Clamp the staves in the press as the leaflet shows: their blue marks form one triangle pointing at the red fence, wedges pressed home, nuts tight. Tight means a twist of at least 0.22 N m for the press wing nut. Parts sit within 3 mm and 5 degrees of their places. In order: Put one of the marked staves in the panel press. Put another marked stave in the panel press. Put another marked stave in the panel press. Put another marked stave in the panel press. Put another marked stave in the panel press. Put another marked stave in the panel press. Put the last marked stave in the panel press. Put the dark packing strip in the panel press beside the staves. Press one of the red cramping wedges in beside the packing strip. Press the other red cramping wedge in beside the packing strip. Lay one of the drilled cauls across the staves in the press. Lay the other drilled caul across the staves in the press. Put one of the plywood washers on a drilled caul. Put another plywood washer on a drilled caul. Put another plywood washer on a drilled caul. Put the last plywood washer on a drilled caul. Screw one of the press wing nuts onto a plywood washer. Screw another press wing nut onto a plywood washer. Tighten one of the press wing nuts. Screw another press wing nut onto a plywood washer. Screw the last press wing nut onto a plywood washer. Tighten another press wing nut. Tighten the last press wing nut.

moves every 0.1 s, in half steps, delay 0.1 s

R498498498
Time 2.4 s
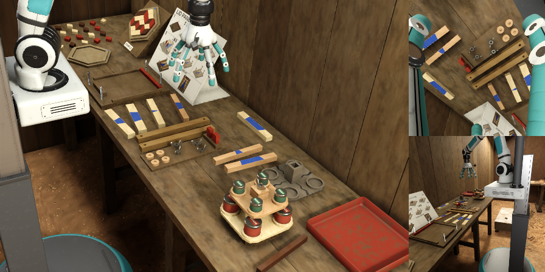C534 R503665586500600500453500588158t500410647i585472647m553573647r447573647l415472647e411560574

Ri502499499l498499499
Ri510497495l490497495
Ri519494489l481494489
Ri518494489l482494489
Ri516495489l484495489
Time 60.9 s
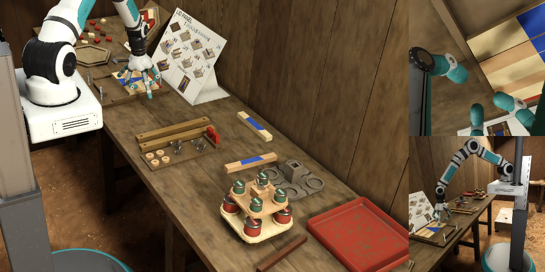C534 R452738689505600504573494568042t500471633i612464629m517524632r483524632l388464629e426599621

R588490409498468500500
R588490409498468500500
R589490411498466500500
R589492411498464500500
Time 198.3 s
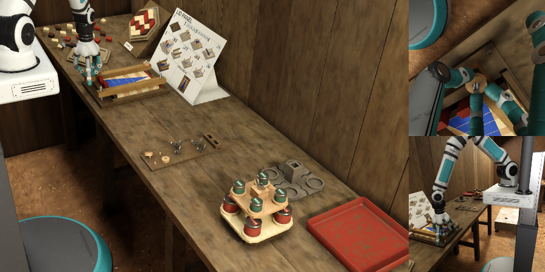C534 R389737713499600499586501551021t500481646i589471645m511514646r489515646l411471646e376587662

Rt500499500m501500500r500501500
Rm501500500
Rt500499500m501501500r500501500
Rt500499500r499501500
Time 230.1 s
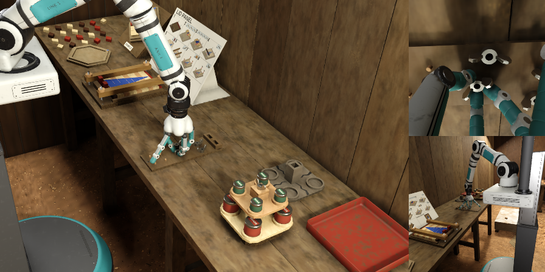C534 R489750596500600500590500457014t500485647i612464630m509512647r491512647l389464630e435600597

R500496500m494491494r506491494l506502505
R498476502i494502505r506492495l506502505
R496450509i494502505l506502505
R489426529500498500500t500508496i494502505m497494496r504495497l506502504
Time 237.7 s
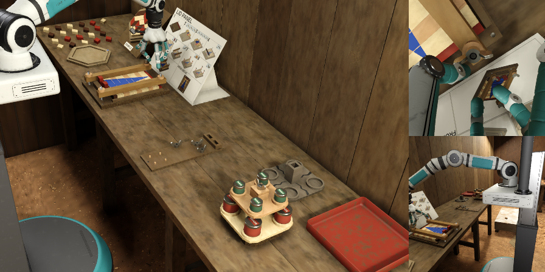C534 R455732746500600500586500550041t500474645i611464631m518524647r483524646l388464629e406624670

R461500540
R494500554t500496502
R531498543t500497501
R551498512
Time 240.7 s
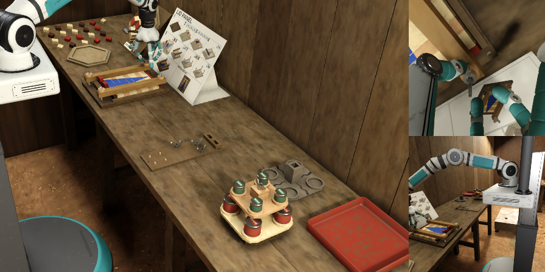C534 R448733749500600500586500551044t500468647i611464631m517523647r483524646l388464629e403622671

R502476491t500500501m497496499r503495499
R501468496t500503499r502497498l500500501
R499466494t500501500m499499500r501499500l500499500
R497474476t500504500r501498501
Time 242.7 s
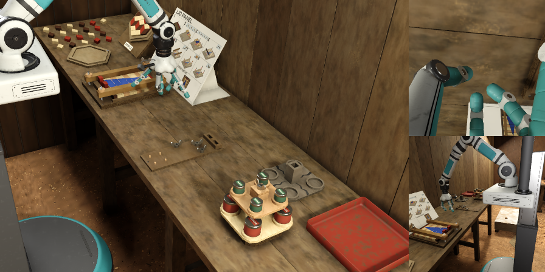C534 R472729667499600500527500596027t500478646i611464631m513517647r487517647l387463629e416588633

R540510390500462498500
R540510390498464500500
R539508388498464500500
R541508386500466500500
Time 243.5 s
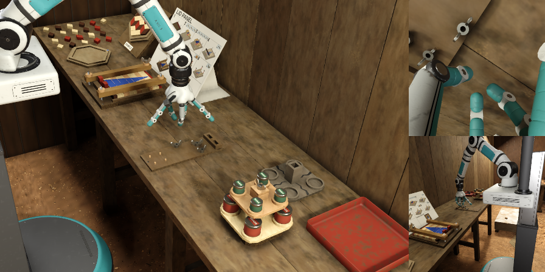C534 R489734620500600500477500597027t500478646i611464631m513517647r487517647l387463629e428591609

R519504443500490500500
R510502469
R502498489498498498500
hold
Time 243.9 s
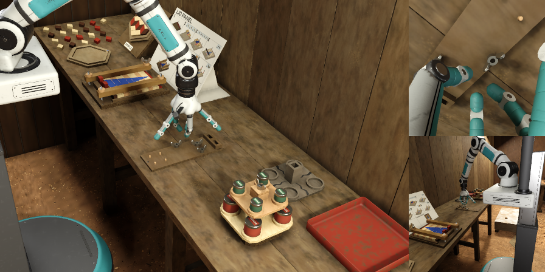C534 R494735607500600501469499595027t500478646i611464631m513517647r487517647l387463629e431593602

hold
hold
hold
R498498502
hold
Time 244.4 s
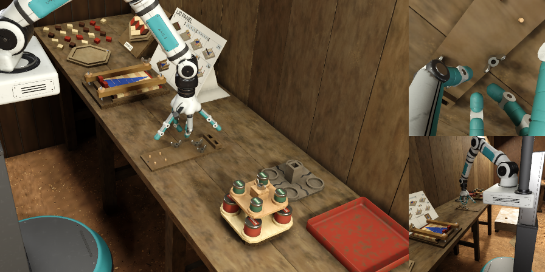C534 R494735607500600500468500595027t500478646i611464631m513517647r487517647l387463629e430593602

R498500502
hold
hold
hold
R481510498
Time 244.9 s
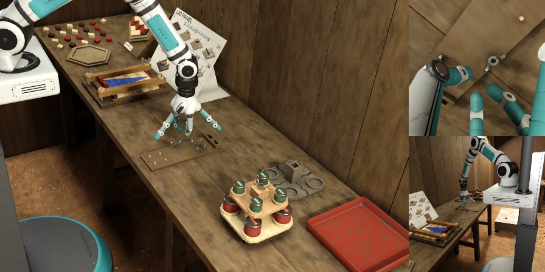C534 R494735607500600500468500595027t500478646i611464631m513517647r487517647l387463629e430593603

R465524497
R463536497500498500500
R471542500
R484538499
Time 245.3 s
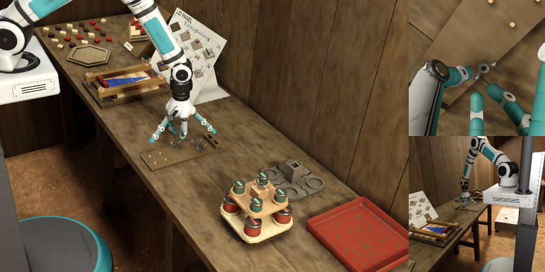C534 R489740607500600500468500595027t500478646i611464631m513517647r487517647l387463629e431594603

R492530500
R496526499
R498524498
R498514498
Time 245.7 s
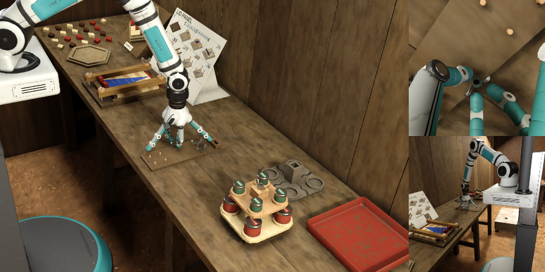C534 R487748607500600500468500595027t500478646i611464631m513517647r487517647l387463629e434598603

R498504498
hold
hold
Rt500503500m498497500r502498500
Rt500505500m497496500r503496500
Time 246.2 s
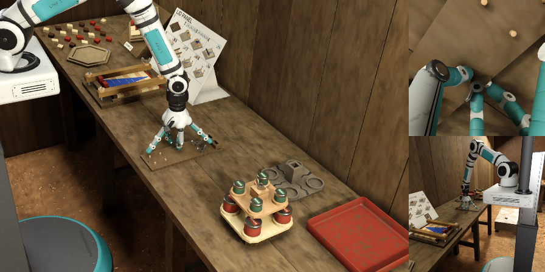C534 R487750607500600500468500595026t500478646i611464631m513517647r488517646l387463629e435599603

Rm497496500
Rt500505500m497496500r503496500
Rt500505500m497496500r503496500
Rm498497500r503496500
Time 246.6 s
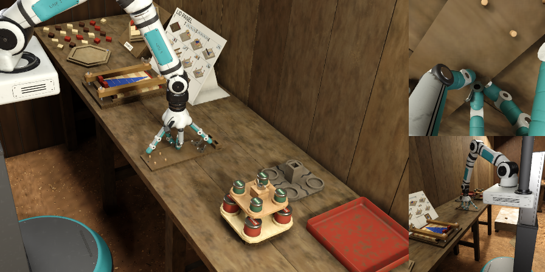C534 R487750607500600500468500595016t500484647i611464631m510513647r491513647l387463629e435599603

Rt500502498i501500499m498497497r501498498l501500501
Rt500507495i499500501m495493495r504494496l504502504
Rt500512492i496501504m493490492r506491493l506502505
Ri493502505m493489493r507491494l506502505
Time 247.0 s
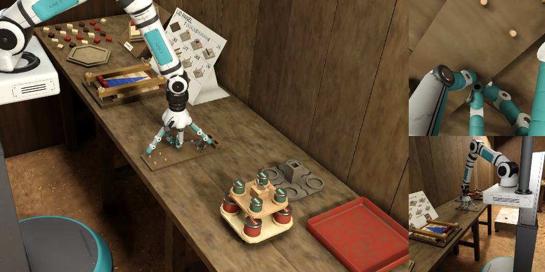C534 R487750607500600500468500595014t500486646i610464632m509513647r491512646l389464631e435599603

R496488501i493502506l506502505
R493464505i494502505l506502505
R478440523500498500500i494502504m492491494l506502505
R454426546500496500500i496501503l506502504
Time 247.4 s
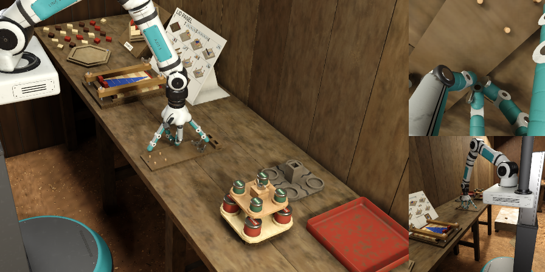C534 R486745608500600500468500595012t500486645i603466638m509511646r492512646l396466637e433597603

R434430568500494500500l506502504
R421446585500494500500i497501502
R414462592500492500500i499501501l505501503
R411474595500490502500
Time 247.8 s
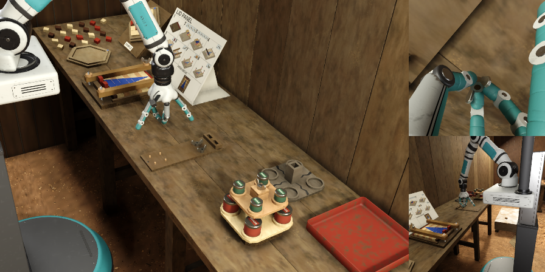C534 R471732624501600499464501593012t500486645i599468641m509511646r492512646l403468641e421583610

R409482595502490502500
R409488595502490502500
R409490595502488502500
R409492595500488502500
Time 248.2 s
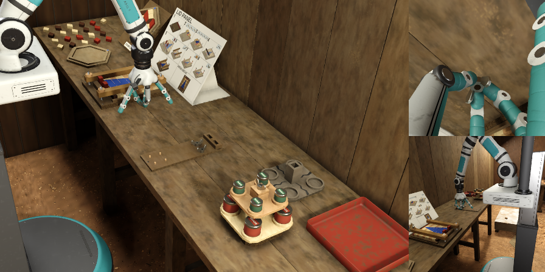C534 R452729644500600500456500590012t500486645i599468640m509511646r492512646l406469643e410577621

R411494595500488500500
R411494595502488500500
R411492597502488502500
R409494595502488502500
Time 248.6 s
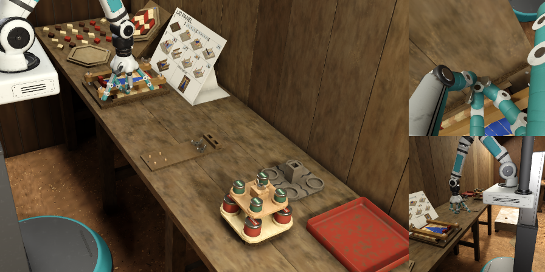C534 R432727665501600499448501586012t500486645i599468640m509511646r492512646l406469643e399574632

R409494597502488502500
R411494597502488502500m491492493l501501500
R411494597500488502500
R409492595500490502500t500510495l502501501
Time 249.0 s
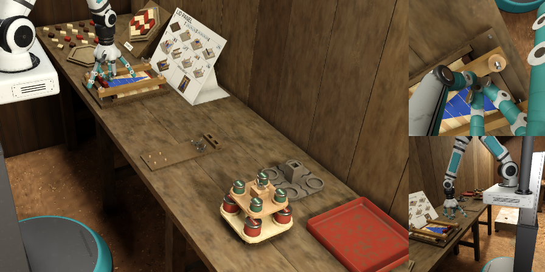C534 R411726689501600499440501580012t500486645i599468640m508512646r492512646l407470643e385575644

R411492595502492502500m492492494r506491494l503501501
R414494592502492502500
R428494579500494502500
R446494559502496502500l501500501
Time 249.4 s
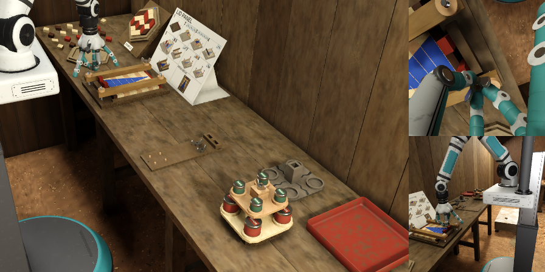C534 R394725706501600500436501577012t500486646i599468640m508512646r491511646l410471644e378577651

R468496533502498502500
R486498511
hold
hold
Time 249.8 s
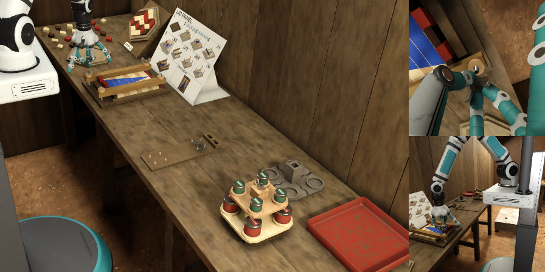C534 R388725713500600500435500576012t500486646i599468640m508512646r491511646l410471645e374579654

hold
R500498498
R502498498
hold
hold
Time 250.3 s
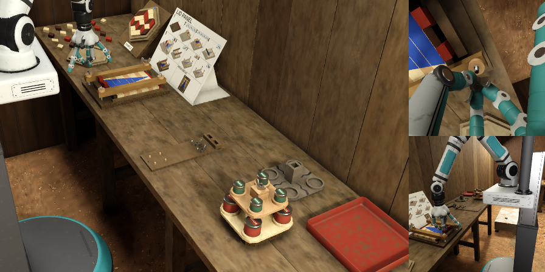C534 R389725713500600500435500576012t500486646i599468640m508512646r491511646l410471645e374579654

hold
R499516496
R499532496502500498500
R498532498
R498524498
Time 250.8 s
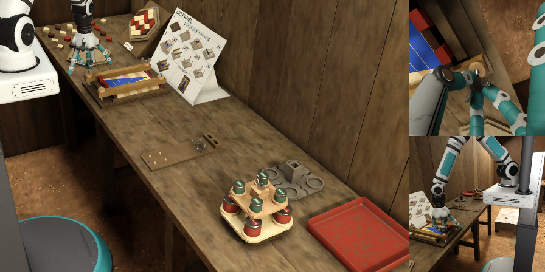C534 R389728713500600500435500576012t500486646i599468640m508512646r491511646l410471645e374581656

R500518498
R499516496
R499508496
Rt500511494m494492495r507491494
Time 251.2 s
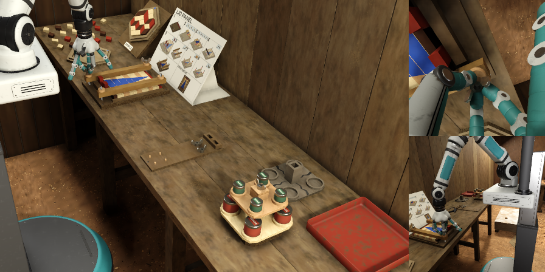C534 R388734713501600501435500576012t500486646i599468640m508512646r491512646l410471645e375584660

R499498496
hold
Rt500508496m495494496r506493495
R499494496500502500500t500503499m498498499r502498499
R497492494500504500500t500499500m500501500r499500500
R492492491500504500500
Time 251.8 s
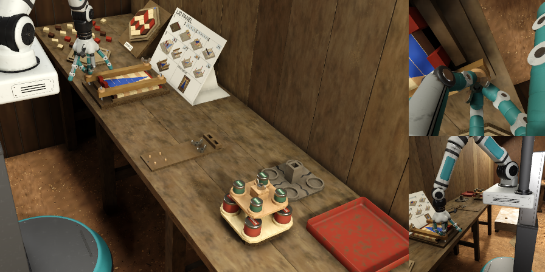C534 R388733713501600501436500576013t500486646i599468640m508512646r491512646l410471645e375584659

R486492492500504500500t500499499m501500499r500500499
R479494496500504500500t500499500m501501500
R471496500500504500500t500497500m503503500r501501499
R467496510500504502500t500493500i504498497m505506500r497505499l492498496
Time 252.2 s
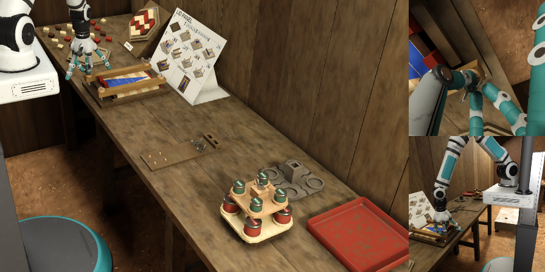C534 R386732712501600500438500578016t500484646i599468640m509513646r489514646l410471645e373583659

R468496525498504502500t500489499i506498496m506508500r495508500l487496492
R477496539500504500500t500487499m507509501r494509501l484495489
R491496549500504500500t500490499i508497493r495507501l486495489
R517496546500504500500l489496491
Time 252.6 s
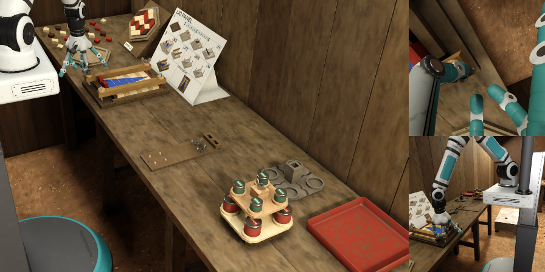C534 R380732718500600500441500580041t500467647i603467638m515521646r484521646l397467637e370586662

R541496535502504500500t500500499i506498495l493498494
R558496505502504500500t500501500i505499496
R553498469t500502500l498499498
R520500445500502500500t500500501i504499496
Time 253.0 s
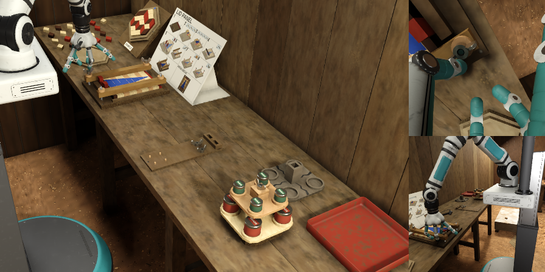C534 R387732723500600499444501583044t500469645i609465633m517524647r482524647l389464630e374587662

R480500441502504500500t500498502i503499497
R451500469502504500500i503499497
R444500503500504500500t500499502l499500500
R465500538498504500500
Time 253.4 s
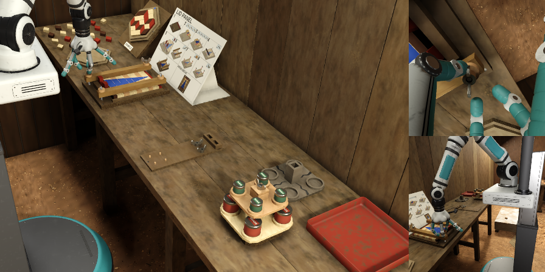C534 R385732715500600501446500584045t500468646i610465632m517524647r482524647l388463629e373584660

R495498556500504500500t500503500i504499496
R531498545500504502500
R557498519502504502500t500506499
R555500481502504500500t500504499
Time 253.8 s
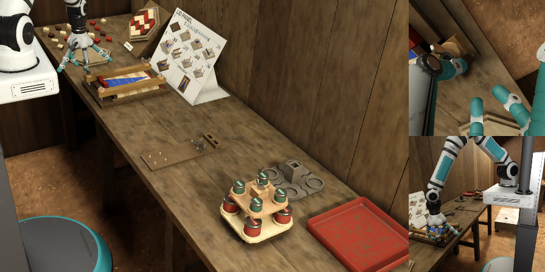C534 R382732723500600499448501586045t500468648i611464631m517524647r482524647l387463629e371588663

R538498454502504500500
R497500444t500497500
R462500452500504500500t500496501
R445498488t500495501
